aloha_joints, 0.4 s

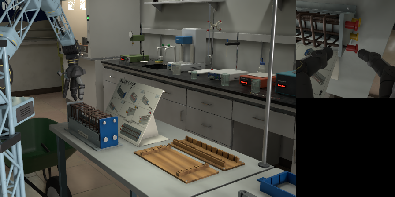R joints 8 41 5 96 -16 55 -39, 716 -109 167, -18 -16 -97, 69 69 -24, 50, tips 0 -38 176, 30 122 159, 0 35 178, -30 123 159. Torso joints 608. Base. Camera -1214 -828 621, 96 16 -23, 16 -99 0
[0.148, 0.714, 0.080, 1.667, -0.282, 0.951, -0.679, 0.33, 0.000, -0.038, 0.176, 0.030, 0.122, 0.159, 0.000, 0.035, 0.178, -0.030, 0.123, 0.159, 0.608, 0.000, 0.000, 0.000]

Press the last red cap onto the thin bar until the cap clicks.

[0.150, 0.705, 0.077, 1.684, -0.272, 0.921, -0.656, 0.33, 0.000, -0.038, 0.176, 0.030, 0.126, 0.155, 0.000, 0.035, 0.178, -0.030, 0.125, 0.156, 0.608, 0.000, 0.000, 0.000]
